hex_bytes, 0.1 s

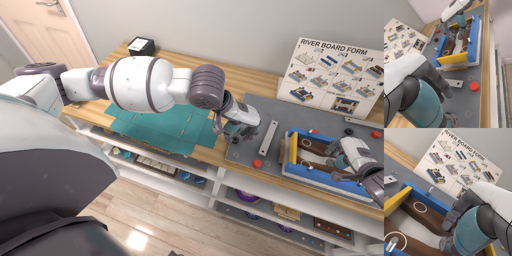R 496 602 307, 10 95 28, 33 -30 90, 14, tips 21 41 153, 30 76 155, 5 76 154. L 153 528 344, 0 100 0, -98 0 -21, 33, tips 21 -32 153, 30 -85 155, 6 -85 154. Base. Camera 674, 0 81 59, 100 0 0

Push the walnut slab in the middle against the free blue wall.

7F082D7968007FB80DD1E8008008008008008008008008008107E17FB80080086BA0D8008168008007E68008007E6800800800800
